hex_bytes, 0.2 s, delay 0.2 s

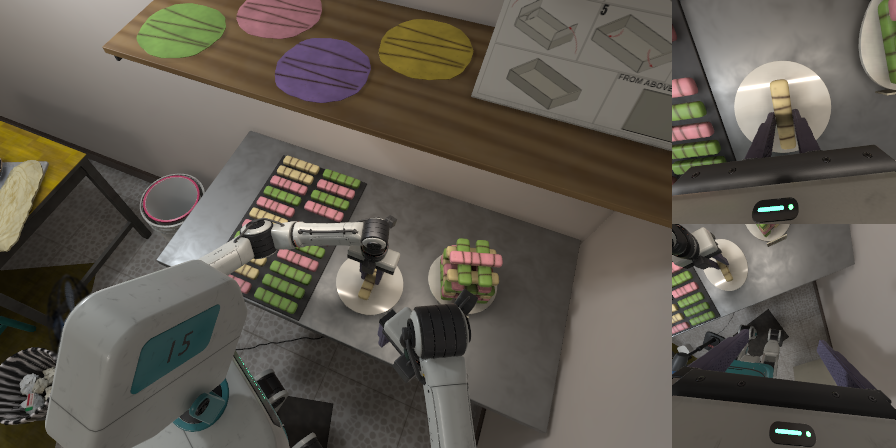R 108 763 142, 0 100 0, 60 0 -80, 128. L 67 1112 470, 0 100 0, 91 0 -41, 32. Base. Camera 1175, -3 86 50, 100 3 0

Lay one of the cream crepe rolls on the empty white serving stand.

800800800800800800000800800800800800800C19800800800
